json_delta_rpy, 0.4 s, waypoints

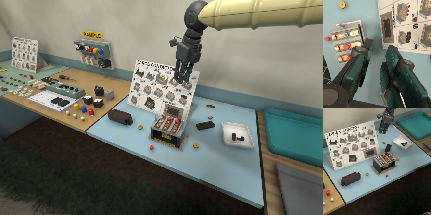R 715 114 306, 12 17 -98, 82 -57 0, 22. Base. Camera 133 25 580, 76 23 -60, 29 -96 0

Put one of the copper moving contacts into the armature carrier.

{"arm": {"position": {"x": 93.3, "y": -65.5, "z": 40.0}, "rotation": {"roll": -3.9, "pitch": 2.3, "yaw": -20.7}}, "base": {"forward": 0.7, "left": 0.0, "turn_left": 0.0}}
